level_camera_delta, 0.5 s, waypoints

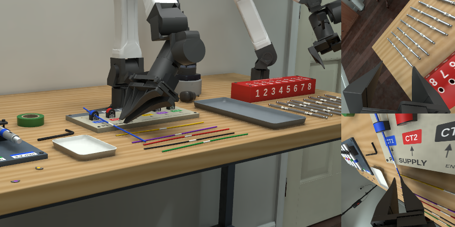R -92 292 1236, -41 77 -49, 61 63 48, 12. L 515 212 1750, 26 76 -59, -85 47 24, 75. Camera 329, 1 22 98, 100 -3 0

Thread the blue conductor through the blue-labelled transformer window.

R493518491501498500499
